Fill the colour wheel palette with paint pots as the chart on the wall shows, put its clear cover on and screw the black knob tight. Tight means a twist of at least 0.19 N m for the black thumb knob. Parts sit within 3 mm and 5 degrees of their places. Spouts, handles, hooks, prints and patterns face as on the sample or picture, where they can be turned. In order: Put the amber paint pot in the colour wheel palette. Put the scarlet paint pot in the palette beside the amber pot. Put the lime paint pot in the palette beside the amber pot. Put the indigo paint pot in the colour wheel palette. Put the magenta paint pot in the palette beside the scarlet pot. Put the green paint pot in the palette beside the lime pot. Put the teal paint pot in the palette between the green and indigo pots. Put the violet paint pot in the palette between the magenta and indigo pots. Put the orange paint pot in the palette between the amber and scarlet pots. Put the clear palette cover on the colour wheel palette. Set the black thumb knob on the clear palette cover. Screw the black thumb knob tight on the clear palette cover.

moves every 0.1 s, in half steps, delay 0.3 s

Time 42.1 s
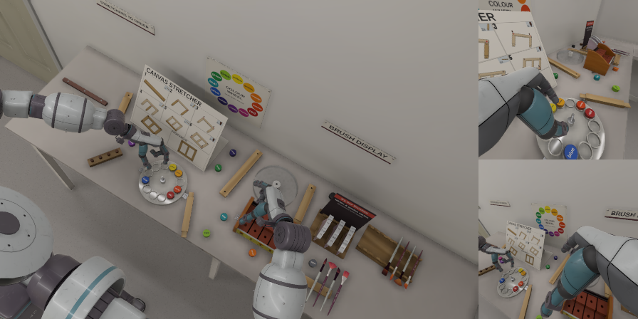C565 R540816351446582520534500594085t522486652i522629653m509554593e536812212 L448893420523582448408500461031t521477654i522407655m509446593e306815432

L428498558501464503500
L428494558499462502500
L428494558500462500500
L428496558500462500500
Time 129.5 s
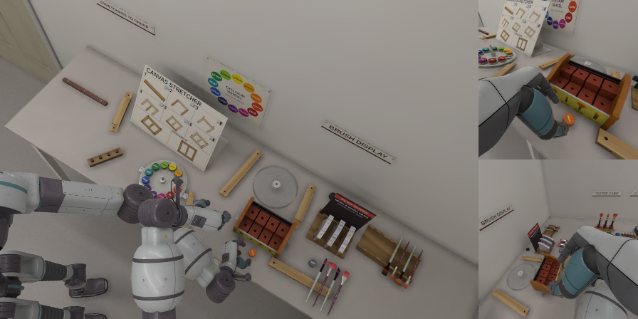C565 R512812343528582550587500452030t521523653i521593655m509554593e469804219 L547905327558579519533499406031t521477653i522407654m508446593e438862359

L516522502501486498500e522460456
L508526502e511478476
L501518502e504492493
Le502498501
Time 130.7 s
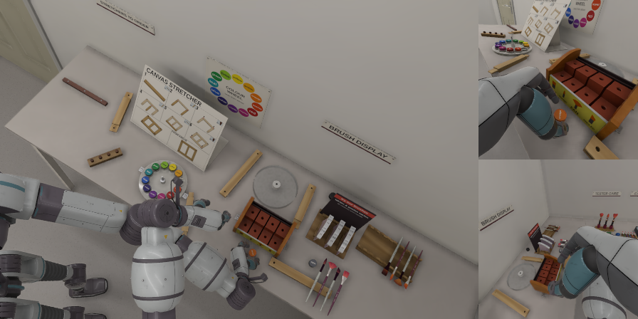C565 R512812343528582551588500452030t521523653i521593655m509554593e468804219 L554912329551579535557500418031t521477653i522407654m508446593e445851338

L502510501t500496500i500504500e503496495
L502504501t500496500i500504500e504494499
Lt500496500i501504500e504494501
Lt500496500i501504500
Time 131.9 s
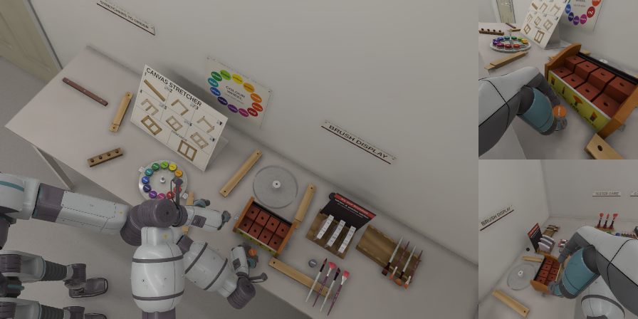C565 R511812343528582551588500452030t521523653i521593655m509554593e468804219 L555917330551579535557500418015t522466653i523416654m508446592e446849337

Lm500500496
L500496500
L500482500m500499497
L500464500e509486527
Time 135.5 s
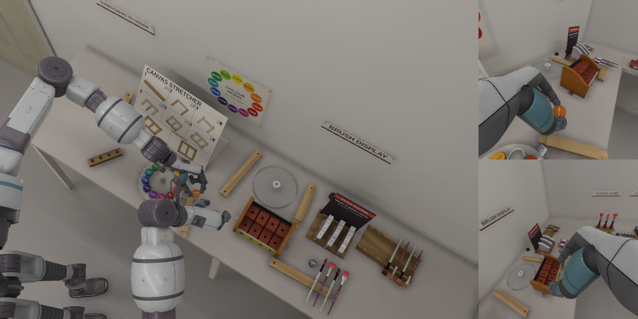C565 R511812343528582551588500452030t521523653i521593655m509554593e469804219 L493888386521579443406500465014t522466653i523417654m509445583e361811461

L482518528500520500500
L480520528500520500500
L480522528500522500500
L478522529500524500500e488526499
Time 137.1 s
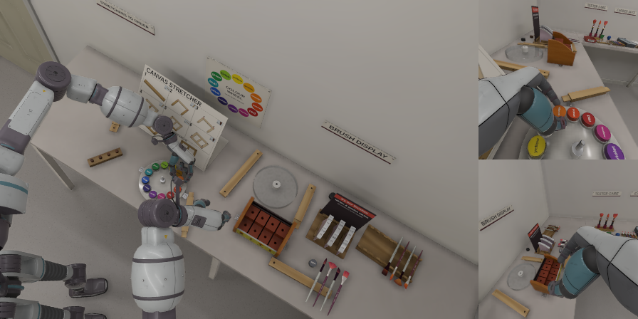C565 R512811343528582551588500452030t521523653i521593655m509554593e469804219 L475909409488579440402500520014t522466653i523417654m509445583e356817460

L501516498500498500500
L500514500
L500512500
L500510500
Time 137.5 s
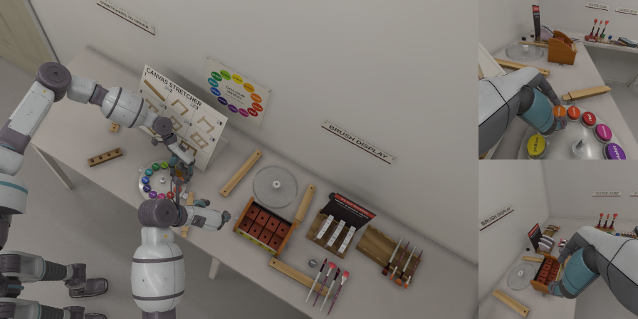C565 R511812343528582550588500452030t521523653i521593655m509554593e469804219 L475911409489579439402500519014t522466653i523417654m509445583e357818460

hold
L500502500
hold
hold
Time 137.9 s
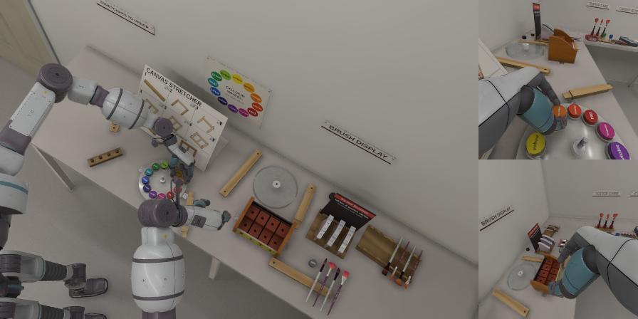C565 R511812343528582550588500452030t521523653i521593655m509554593e469804219 L475913409489579439402500518014t522466653i523417654m509445583e357819460

Lt500498500i500502500
Lt500499500i500501500
Lt500501500i500499500
hold
Lt500501500i500499500
Lt500502500i500499500
Lt500505500i499495500m500500501
Lt500509500i499492500m500500505
Lm500500507
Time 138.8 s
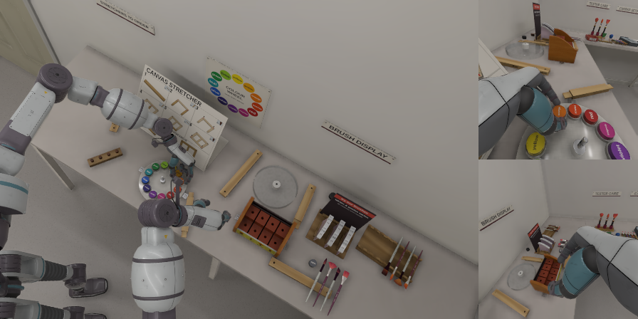C565 R511812343528582550588500452030t521523653i521593655m509554593e469804219 L475913409489579440402500518017t521467654i523415655m509445583e357819460

Li499497500m500500507
Lm500500505
hold
hold
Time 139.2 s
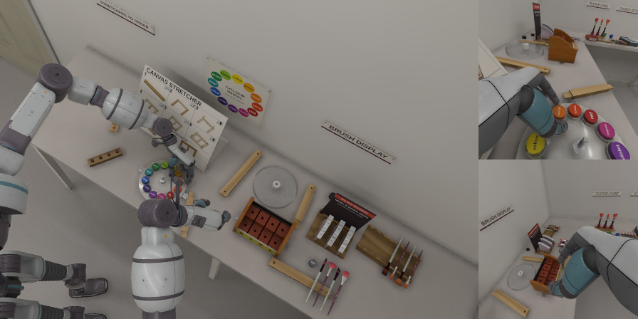C565 R511812343528582551588500452030t521523653i521593655m509554593e469804219 L475913409489579440402500518026t521473654i522409655m509445586e357819460

Lm500500501
hold
L500498500
L500490500
L502474499
L519458499500496500500
L544448499499492502500
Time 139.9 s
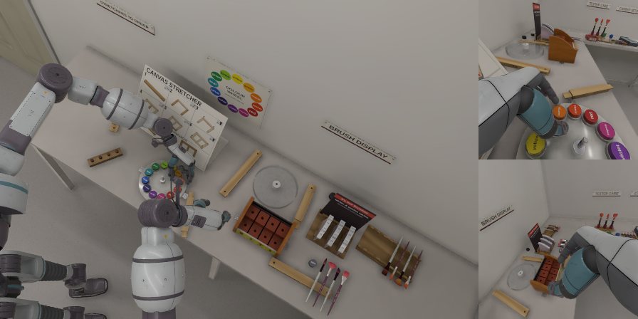C565 R511812343528582551588500452030t521523653i521593655m509554593e469804219 L475913409489579440402500518029t521476654i522407655m509446592e357819460

L568448502499484502500
L587454501500474500500
L598460499500466500500
L599464500501462498500e548484492
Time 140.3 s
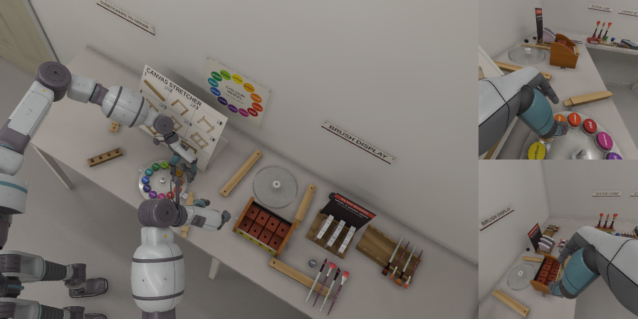C565 R511811343528582551588500452030t521523653i521593655m509554593e469804219 L479905409490579439401500516029t521476654i522408655m509446593e358817460

L600468498502462499500
L598472499502462499500
L594478496500464500500
L591484500501466498500
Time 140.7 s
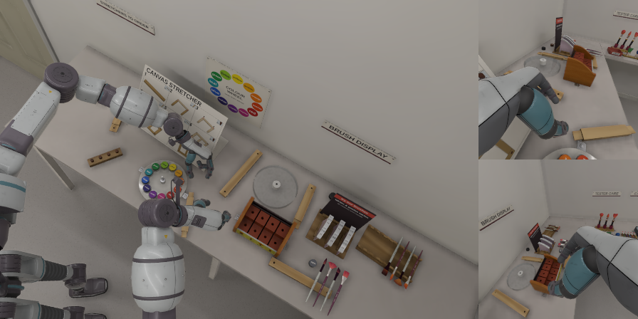C565 R512812343528582550587500452030t521523653i521593655m509554593e469804219 L496898409501578438400499497029t521476654i522408655m509446593e366816459

L587488499502468499500
L587494499502468499500e561504475
L591498500502466499500
L596508499502464501500
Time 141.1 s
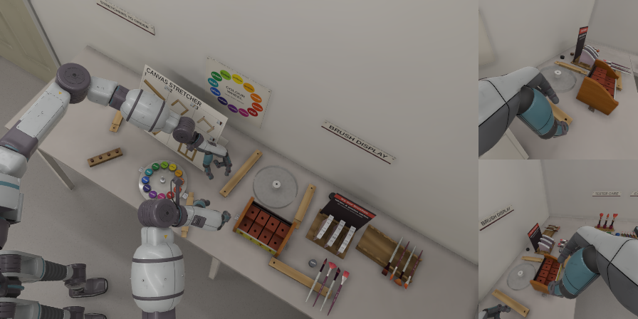C565 R511812343528582550587500452030t521523653i521593655m509554593e469804219 L517892408517578440404499472029t521476654i522408655m509446593e379812456

L602512499502462499500
L606520498502460499500
L607524496501458498500e584552436
L605526495501458498500e588546426
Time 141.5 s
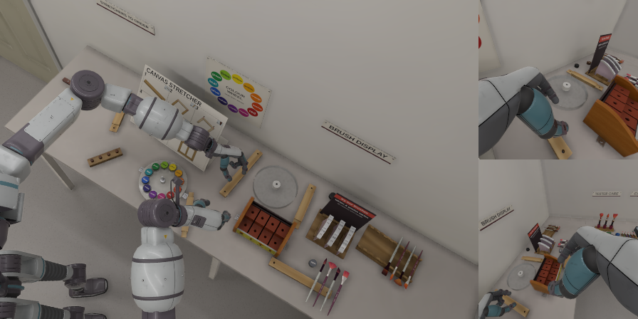C565 R511812343528582550587500452030t521523653i521593655m509554593e468804219 L536891408530578446413499451029t521476654i522408655m509446593e392814449

L605528495502460499500e591544415
L599534496502464499500e590544406
L588540497502470499500e584538403
L565544499502478501500e563532420
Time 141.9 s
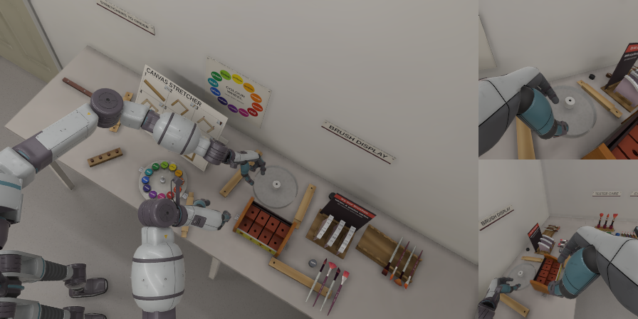C565 R512812343528582550587500452030t521523653i521593655m509554593e469804219 L561895408545578457432499427029t521476654i522408655m509446593e409824437

L535540499e537526446
L510532501
L501514502502498499500
hold
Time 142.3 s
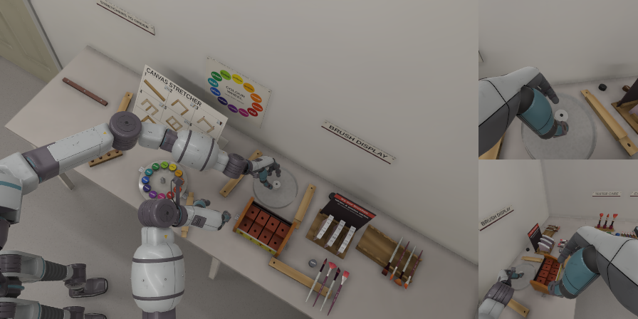C565 R512811343528582550587500452030t521523653i521593655m509554593e469804219 L579901408553578467448499415029t521476654i522408655m509446593e426831418

hold
hold
hold
hold
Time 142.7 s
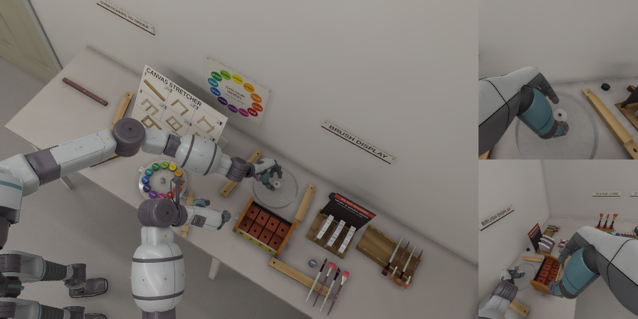C565 R511811343528582550588500452030t521523653i521593655m509554593e469804219 L581905408554578468450500414029t521476654i522408655m509446593e428833415

L500502500
hold
hold
hold
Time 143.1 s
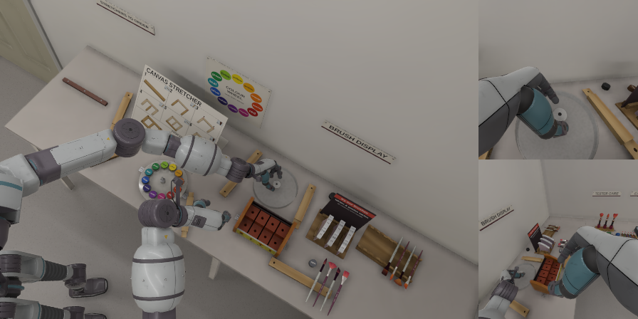C565 R512812343528582551588500452030t521523653i521593655m509554593e469804219 L581906408554578469450500413029t521476654i522408655m509446593e428834415

L504508501t500497500i500503500
L506518500t500494500i501505500
L504522499i501505500
L502520499t500495500i501505500
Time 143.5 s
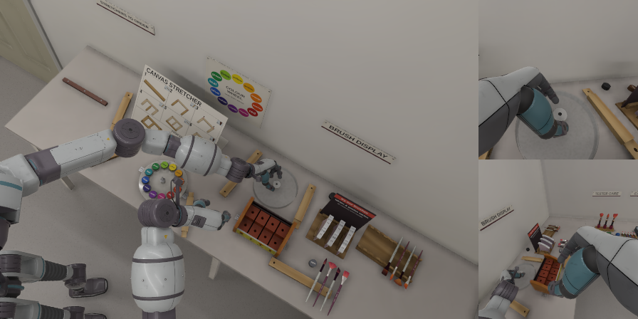C565 R511812343528582551588500452030t521523653i521593655m509554593e469804219 L581906408554578469450500413029t521476654i522408655m509446593e428834415

L501510502t500495500i500505500
L500504500t500499500i500505500
Lt500501500i500505500
Lt500498500i500501500
